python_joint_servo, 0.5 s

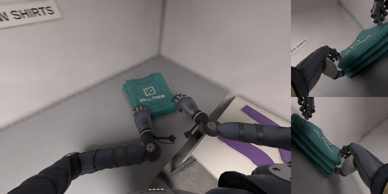R joints 31 76 -76 124 -54 -38 107, 487 -253 96, 67 9 -73, 66 38 65, 44, tips 15 18 124, 21 76 125, 4 77 125, -13 76 122, -28 79 109. L joints 32 8 -87 110 -48 -101 75, 449 -44 96, 67 13 -73, -74 0 -67, 44, tips 15 -18 124, 21 -76 125, 4 -77 126, -13 -77 122, -28 -79 109. Torso joints 703. Base. Head -9 49. Camera 127 -12 612, 65 -10 -75, -15 -99 0
right.servo_j([0.545, 1.329, -1.320, 2.168, -0.943, -0.667, 1.871])
right.gripper.move(0.044)
right.move_thumb(0.015, 0.018, 0.124)
right.move_index(0.021, 0.076, 0.125)
right.move_middle(0.004, 0.077, 0.125)
right.move_ring(-0.013, 0.076, 0.122)
right.move_little(-0.028, 0.079, 0.109)
left.servo_j([0.567, 0.148, -1.511, 1.915, -0.833, -1.762, 1.304])
left.gripper.move(0.044)
left.move_thumb(0.015, -0.018, 0.124)
left.move_index(0.021, -0.076, 0.125)
left.move_middle(0.004, -0.077, 0.126)
left.move_ring(-0.013, -0.077, 0.122)
left.move_little(-0.028, -0.079, 0.109)
torso.move(0.703)
base.move(0.000, 0.000, 0.000)
head.move(-0.152, 0.849)

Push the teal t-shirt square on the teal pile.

right.servo_j([0.552, 1.391, -1.326, 2.244, -0.855, -0.663, 1.811])
right.gripper.move(0.045)
right.move_thumb(0.015, 0.017, 0.124)
right.move_middle(0.004, 0.076, 0.125)
right.move_ring(-0.013, 0.077, 0.122)
left.servo_j([0.510, 0.126, -1.471, 1.972, -0.852, -1.780, 1.226])
left.gripper.move(0.046)
left.move_thumb(0.015, -0.016, 0.124)
left.move_index(0.021, -0.077, 0.125)
left.move_middle(0.004, -0.077, 0.125)
left.move_little(-0.027, -0.079, 0.109)
